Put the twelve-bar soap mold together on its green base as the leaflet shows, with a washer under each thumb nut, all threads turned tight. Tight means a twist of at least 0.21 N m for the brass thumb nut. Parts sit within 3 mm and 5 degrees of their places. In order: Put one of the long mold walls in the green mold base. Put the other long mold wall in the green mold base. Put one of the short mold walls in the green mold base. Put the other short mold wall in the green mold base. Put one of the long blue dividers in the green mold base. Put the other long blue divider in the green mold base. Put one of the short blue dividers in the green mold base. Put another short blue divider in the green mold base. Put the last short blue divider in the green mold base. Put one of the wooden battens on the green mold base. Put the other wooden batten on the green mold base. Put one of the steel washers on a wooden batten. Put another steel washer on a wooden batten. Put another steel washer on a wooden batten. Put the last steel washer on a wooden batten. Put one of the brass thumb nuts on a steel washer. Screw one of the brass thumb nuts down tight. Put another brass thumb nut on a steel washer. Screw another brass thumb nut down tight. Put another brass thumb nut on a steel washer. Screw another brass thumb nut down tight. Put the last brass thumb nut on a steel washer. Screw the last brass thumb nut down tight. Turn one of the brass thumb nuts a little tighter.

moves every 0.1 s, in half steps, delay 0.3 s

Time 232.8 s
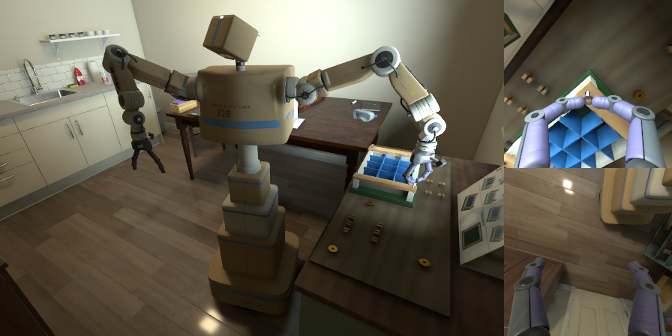C529 R376639510500600500596500471126t500426646i500574647e359530545 L648647468499600500405499469009t500514630i500488630e613541501

hold
L499502504
L498504506498500499500
hold
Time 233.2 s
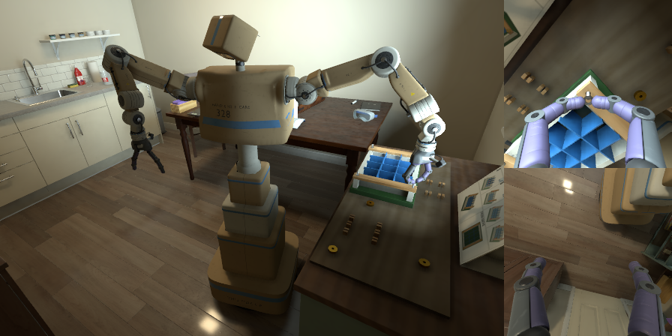C529 R376639510500600500596500471126t500426646i500574647e359530545 L647647468500600500405500470009t500514630i500488630e613541501

hold
hold
hold
L499498502
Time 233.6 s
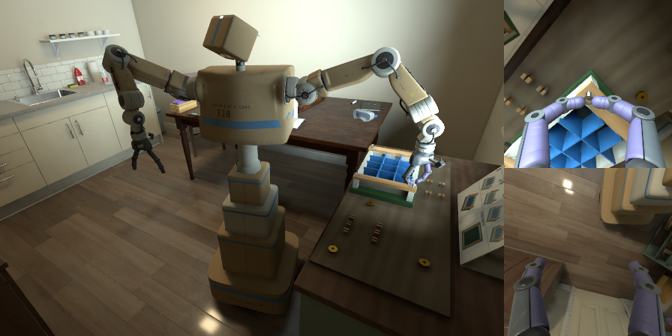C529 R376639510500600500596500471126t500426646i500574647e359530545 L647648469500600500405500470009t500514630i500488630e614541501

hold
L498506503
L498512503
L499516502
L501516503
L499510504501500498500
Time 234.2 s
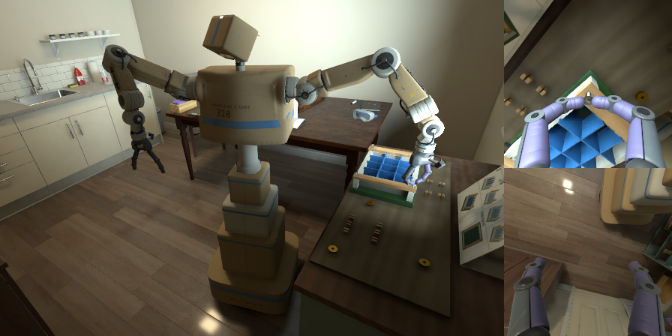C529 R376639510500600500596500471126t500426646i500574647e359530545 L647649469500600500405500470009t500514630i500488630e614542501

hold
L498496503
hold
Li500503498
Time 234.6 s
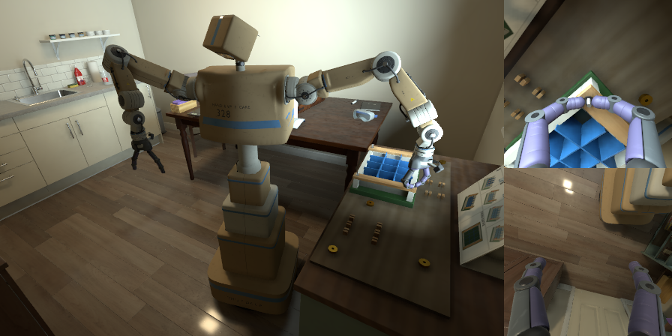C529 R376639510500600500596500471126t500426646i500574647e359530545 L647653469500600500405501470009t500514630i500488630e614544500

Lt500499500i500501500
L499496502t500501500i500499500
Lt500504500i500497500
Lt500506500i500494500
Lt500512501i500488500
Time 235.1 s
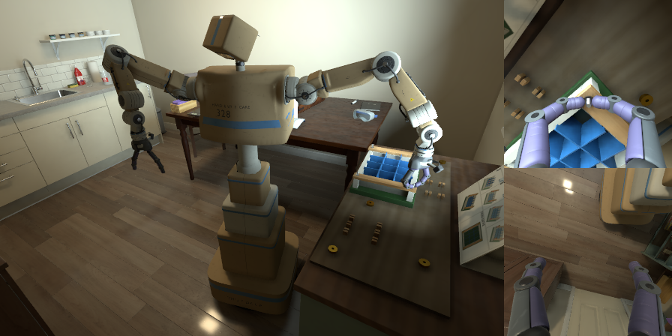C529 R376639510500600500596500471126t500426646i500574647e359530545 L647653469501600500405501470009t500514630i500488630e614544500

Lt500509501i500489500
hold
Lt500503500
hold
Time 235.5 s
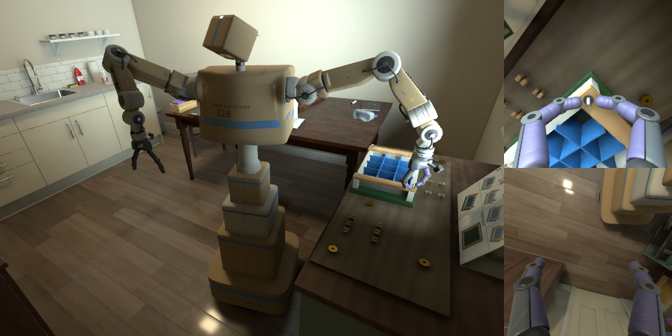C529 R376639510500600500596500471126t500426646i500574647e359530545 L647652469501600500405501470027t500523631i500480630e614544500

Lt500501499
Lt500499499
hold
hold
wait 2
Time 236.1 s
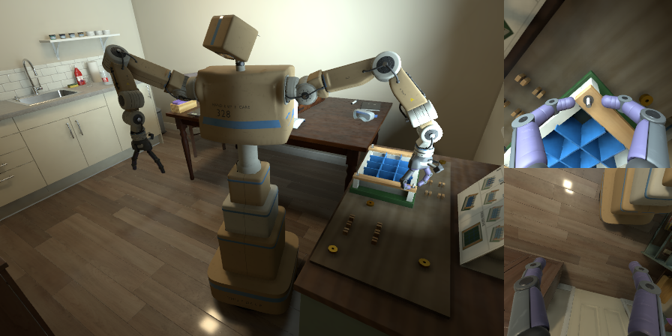C529 R376639510500600500596500471126t500426646i500574647e359530545 L647652469501600500405501470035t500526630i500474630e614544500

L498490503
L498472503
L497454501500494500500
L489446498500462500500
L478450493500426500500
L472476491499404502500
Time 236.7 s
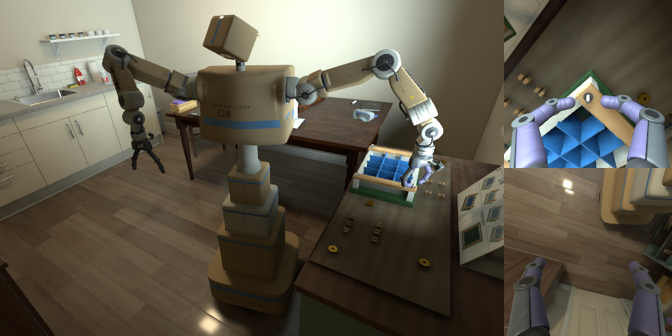C529 R376639510500600500596500471126t500426646i500574647e359530545 L647648469501600500405501468035t500526630i500474630e613541501

L469504489499394502500
L470518487500390500500
L470520487500390500500
L470520487500390500500
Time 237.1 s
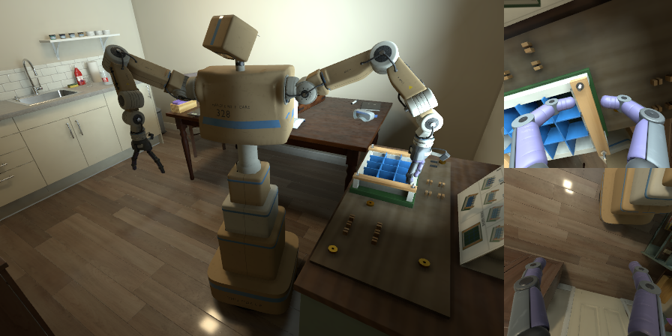C529 R376639510500600500596500471126t500426646i500574647e359530545 L642643466500600500443500418035t500526630i500474630e614539505

L469518489500392500500
L473514489500406500500
L480510494500430500500
L489506498500460500500
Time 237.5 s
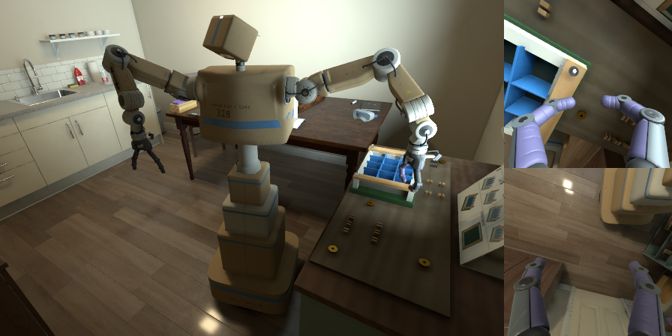C529 R376639510500600500596500471126t500426646i500574647e359530545 L636648463500600500519500402035t500526630i500474630e617545506

L494500501
hold
hold
hold
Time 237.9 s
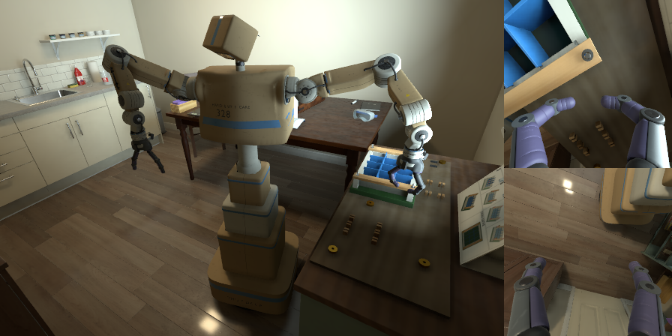C529 R376639510500600500596500471126t500426646i500574647e359530545 L633650462500600500550500414035t500526630i500474630e618549506

B504501500
B512504500
B520507500
B527509500
B533511500
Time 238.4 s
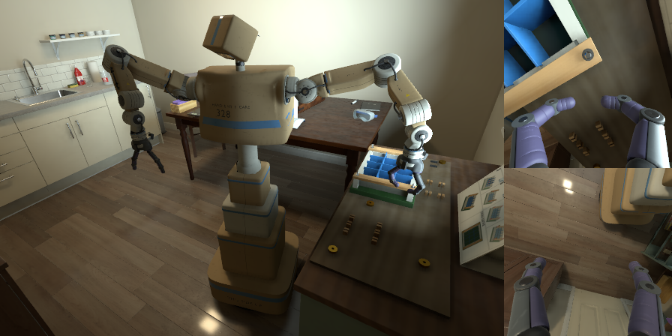C529 R376639509500600500596500471126t500426646i500574647e359530543 L633649461500600500550500413035t500526630i500474630e618549504

R499498502 B539513500
B544515500
B548516500
B548517500
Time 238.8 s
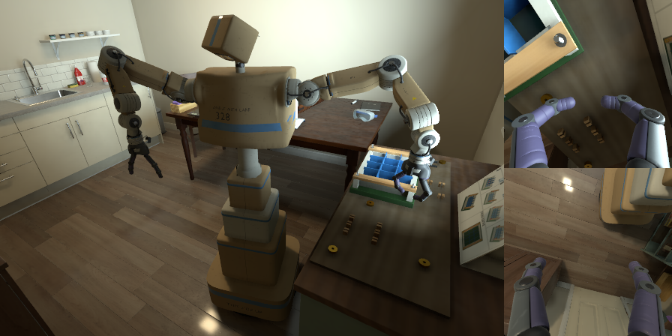C529 R377639496500600500596500471126t500426646i500574647e359530528 L634650448500600500550500413035t500526630i500474630e618549489

B549517500
B547516500
B545515500
B540513500
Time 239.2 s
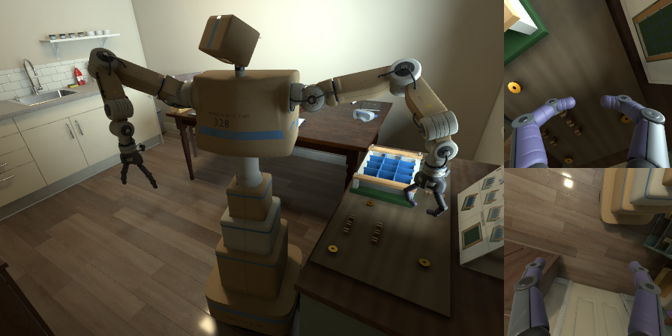C529 R377639474500600500596500471126t500426646i500574647e360530507 L634650426500600500550500413035t500526630i500474630e619549468

B533511500
B528510500
B519507500
B512504500
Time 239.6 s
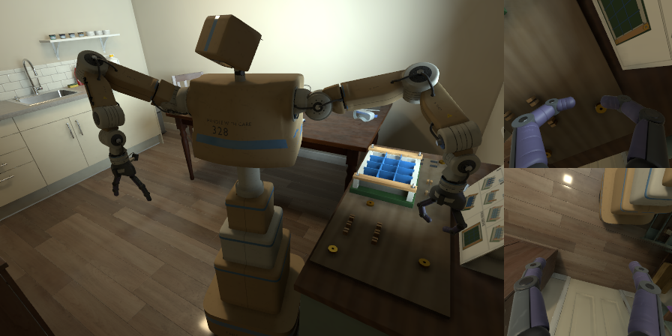C529 R378639455500600500596500471126t500426646i500574647e360530490 L635650407500600500550500413035t500526630i500474630e620548450

hold
hold
hold
hold
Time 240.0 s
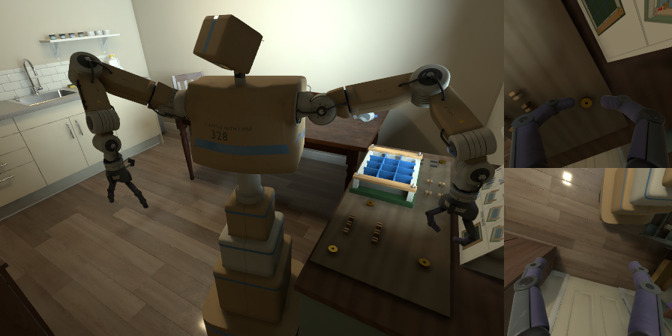C529 R378639448500600500596500471126t500426646i500574647e360530484 L635650400500600500550500413035t500526630i500474630e620548444

hold
L494502498500478500500t500502500i500498500
L485508497500452500500
L479514495500428500500
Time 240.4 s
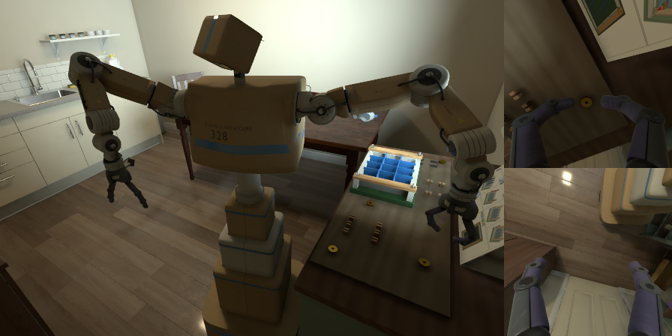C529 R378639448500600500596500471126t500426646i500574647e361530483 L635650400500600500550500413035t500526630i500474630e620549444

L476516493500414500500
L475518490500408500500
L473518489500406500500
L475518490500406500500
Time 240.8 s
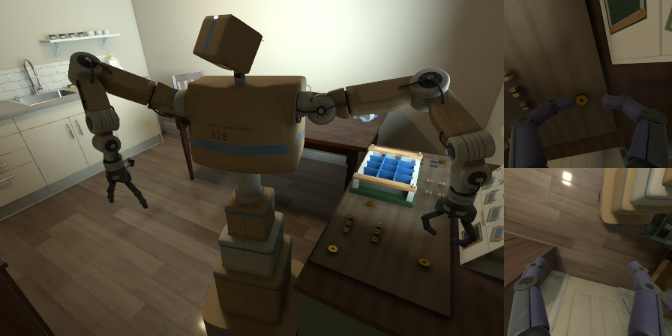C529 R378639448500600500596500471126t500426646i500574647e361530483 L632652399500600500579500439038t500528630i500473631e621553444

L474516492498406499500
L474518492501406498500
L474518492500408500500
L478514493500422500500
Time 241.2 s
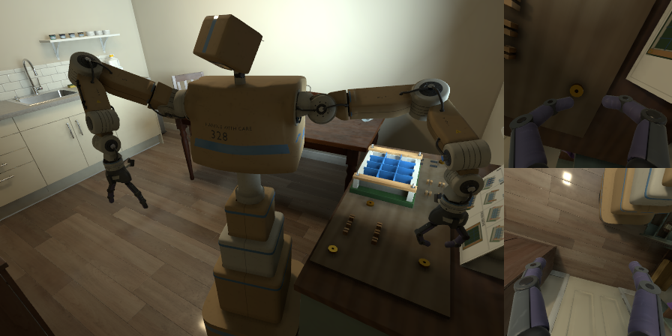C529 R378639448500600500596500471126t500426646i500574647e361530483 L627657396500600500600500503039t500528630i500473631e622560443

L483510496500440500500
L489504498500464500500
hold
hold
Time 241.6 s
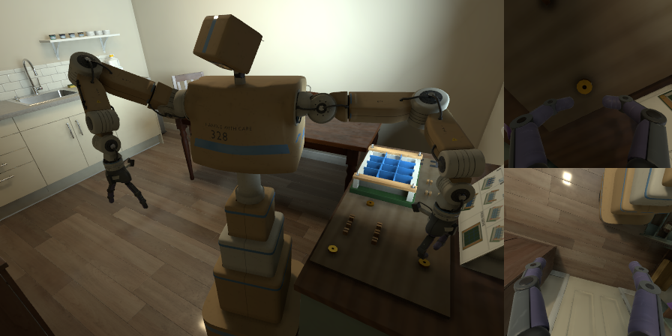C529 R378639448500600500596500471126t500426646i500574647e361530483 L622661394500600500580500560039t500528630i500473631e621565441

L499498504
hold
hold
L499510504
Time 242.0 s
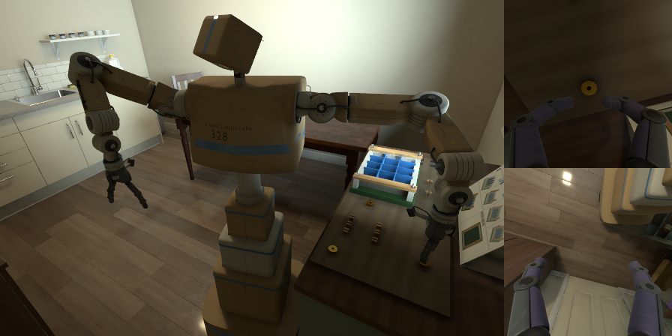C529 R378639448500600500596500471126t500426646i500574647e361530484 L622661394500600500574500568039t500528630i500473631e621566441

L498522506498498499500
L498528506
L499526504
L501526503
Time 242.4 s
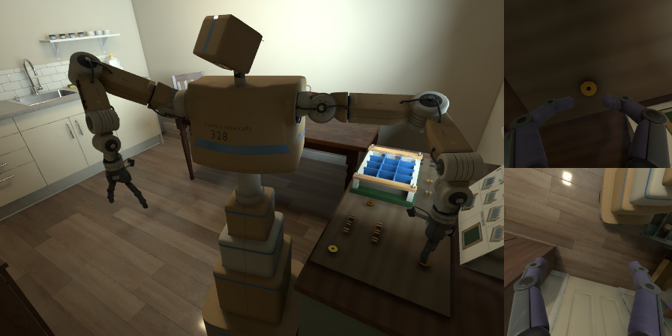C529 R378639448500600500596500471126t500426646i500574647e361530483 L622664394500600500574500568039t500528630i500473631e621567440

L499526502
L498522503
L498516503
L499508502
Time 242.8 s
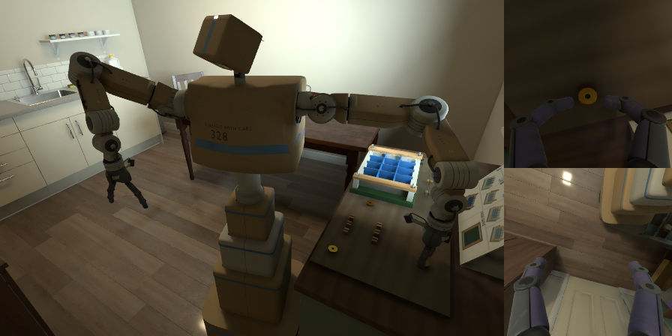C529 R378639448500600500596500471126t500426646i500574647e361530483 L622670394500600500573500568039t500528630i500473631e621571439

hold
hold
hold
Lt500494500i500505500
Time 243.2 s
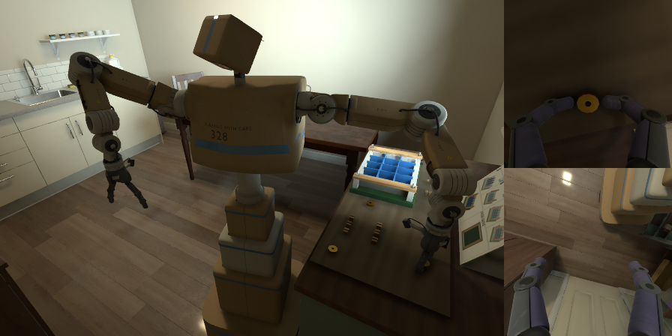C529 R378639448500600500596500471126t500426646i500574647e361530483 L622673394500600500573500568038t500528630i500473630e621573439

hold
Li500505500
Lt500498500i500505500
Li500505500
Lt500503500i500505500
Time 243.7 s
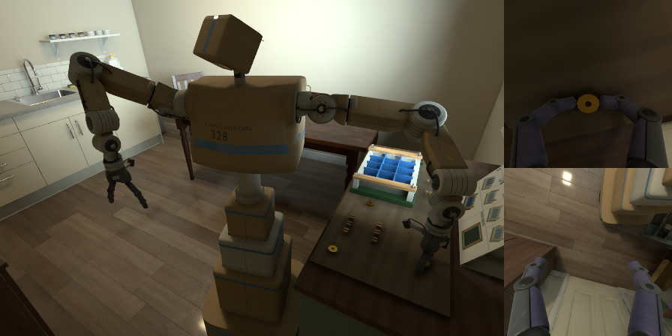C529 R378639448500600500596500471126t500426646i500574647e361530483 L622673394500600500573500568028t500522630i500477630e621572439

Lt500500499i500503498
Lt500494497i500510495
Lt500488494i500515491
Lt500488494i500516491
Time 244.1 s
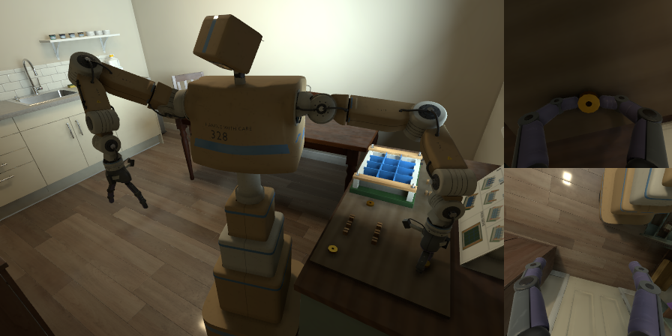C529 R378639448500600500596500471126t500426646i500574647e361530483 L622673394500600500573500568026t500524630i500481630e621572439

L498490503t500487494i500518491
L498482503
L506466519500486500500t500488495
L516450547500460500500
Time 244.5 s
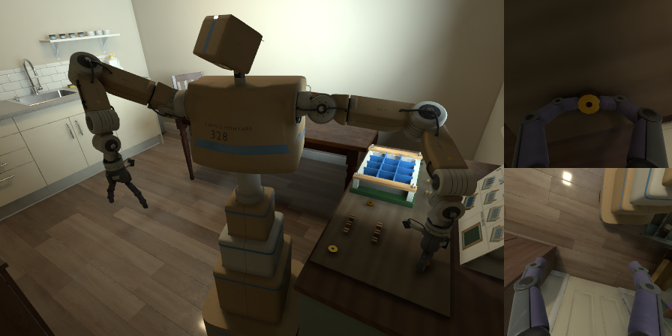C529 R378639448500600500596500471126t500426646i500574647e361530483 L622673394500600500573500568022t500521629i500482629e621572439

L523446576500438500500
L526450593499424502500
L527454596499420502500
L528456594499418502500
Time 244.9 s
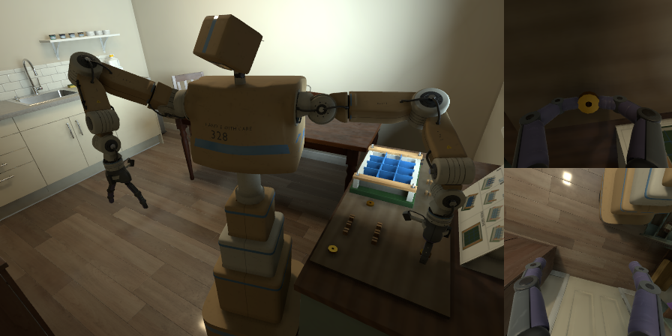C529 R378639448500600500596500471126t500426646i500574647e361530484 L625665403501600500554500584021t500520629i500482630e622558444

L531458594502418501500e494446562
L530458595502418501500
L530458595500418500500
L530458595500418500500
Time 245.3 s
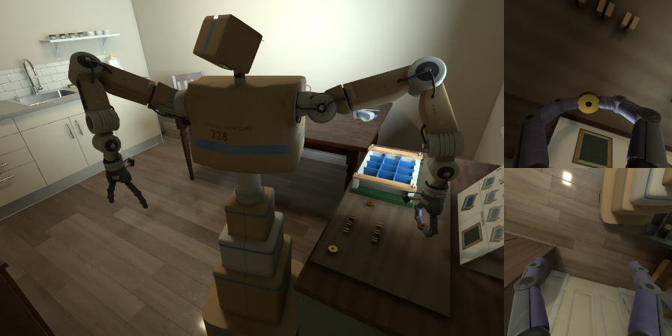C529 R378639448500600500596500471126t500426646i500574647e361530483 L631656422500600500498500600021t500520629i500482630e621542455

L530458595500420500500
L530458595500418500500
L528460594502418501500
L530462595502418501500
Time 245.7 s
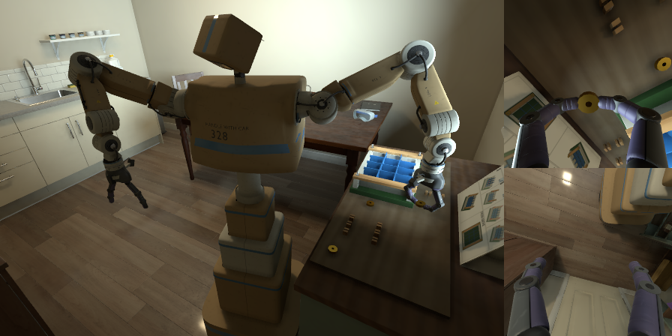C529 R378639448500600500596500471126t500426646i500574647e361530483 L638648442501600499441501581021t500520629i500482630e617533470

L531482594500422500500
L526518586500428500500
L519534564500444500500
L510524531500472500500
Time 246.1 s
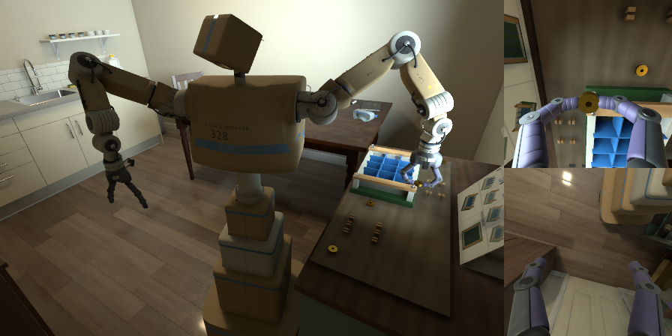C529 R378639448500600500596500471126t500426646i500574647e361530483 L644642461500600500406500535021t500520629i500482630e613529484

L503508507
hold
hold
L499496502
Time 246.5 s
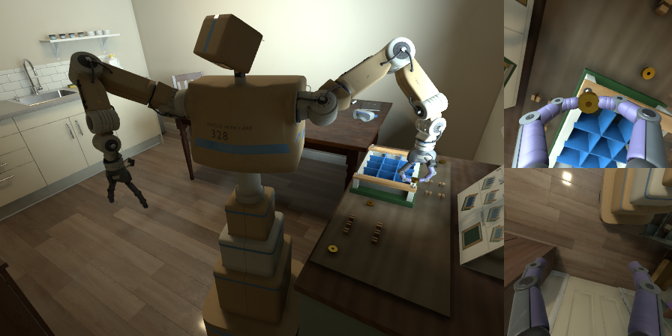C529 R378639448500600500596500471126t500426646i500574647e361530483 L647647469500600499400500510021t500520629i500482630e614534489

hold
L501498503
L501502503
L501504503
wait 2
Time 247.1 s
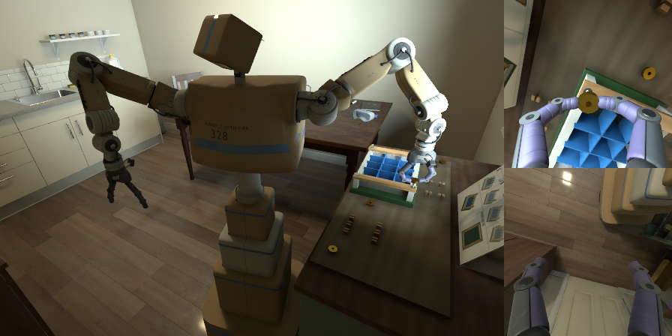C529 R378639448500600500596500471126t500426646i500574647e361530483 L647647469500600500401500510021t500520629i500482630e615534489

hold
L499498502
L499502502
L499506502
L499510502
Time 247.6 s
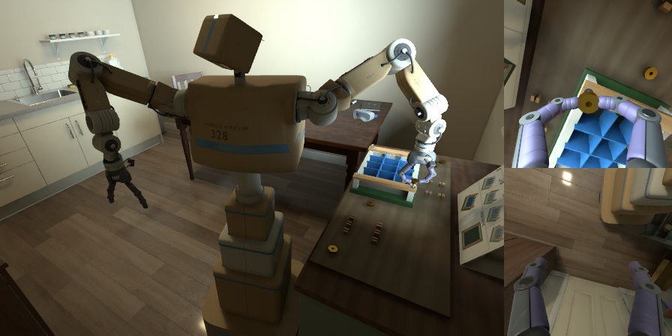C529 R378639448500600500596500471126t500426646i500574647e361530483 L647648469500600500401500510021t500520629i500482630e615535488

hold
hold
hold
L499502502
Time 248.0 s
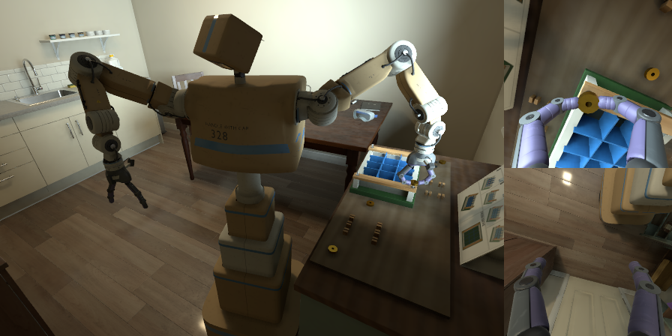C529 R378639448500600500596500471126t500426646i500574647e361530483 L647650469500600500401500510021t500520629i500482630e616536488

L499506502500508500500
L499504502500548500500
L500500500500592500500
L500500500500616500500
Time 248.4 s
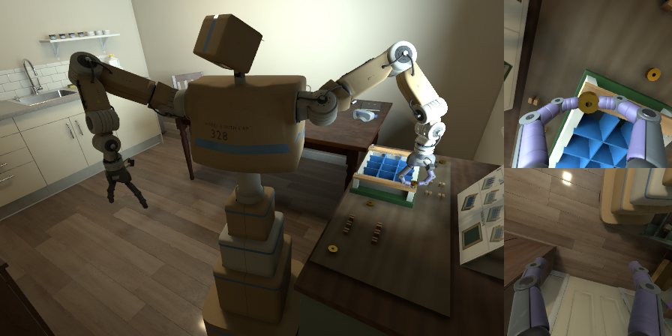C529 R378639448500600500596500471126t500426646i500574647e361530483 L647651469500600500401500512021t500520629i500482630e616537488

L499500502500618500500
L499500502500622500500
L499500502500622500500
L497500501500622500500
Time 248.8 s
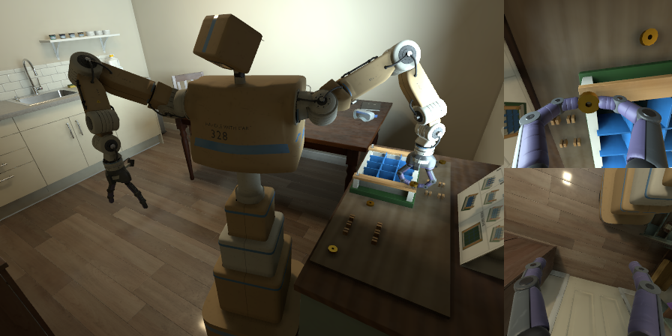C529 R378639448500600500596500471126t500426646i500574647e361530483 L647651469500600500436500577021t500520629i500482630e617535482

L497500501500622500500
L498500503500620500500
L498500503500620500500
L498498503502618501500
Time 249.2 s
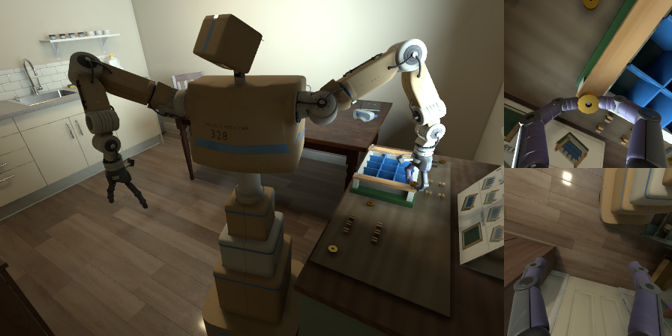C529 R378639448500600500596500471126t500426646i500574647e361530483 L647651469500600500518500598021t500520629i500482630e617532475

L498500503502620501500
L498500503499622502500
L499498504499618502500
L498500506500622500500
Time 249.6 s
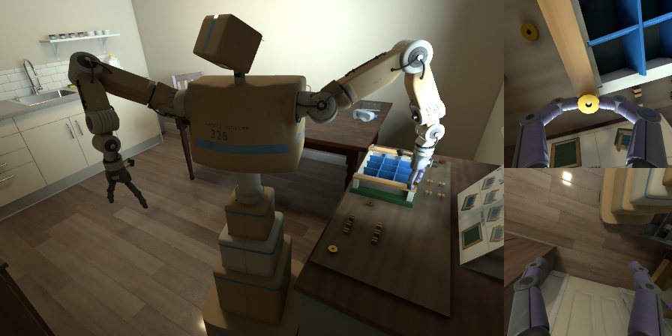C529 R378639448500600500596500471126t500426646i500574647e361530483 L647651469500600501588499548021t500520629i500482630e617532468

L499500504500620500500
L499500504500622500500
L501500506500618500500
L501500506500620500500
